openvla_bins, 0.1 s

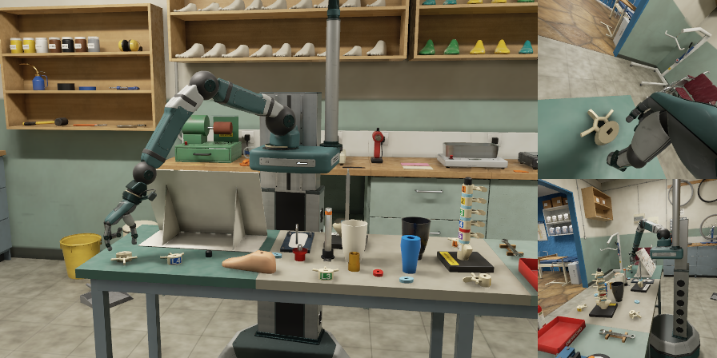R -470 207 1620, 12 98 18, -87 19 -45, 41, tips 14 8 124, 15 85 126, 6 43 74. Base. Camera 546, 0 -98 -18

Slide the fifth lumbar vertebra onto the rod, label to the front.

131 131 123 128 125 128 109 128 128 128 128 128 128 128 128 128 128 128 128
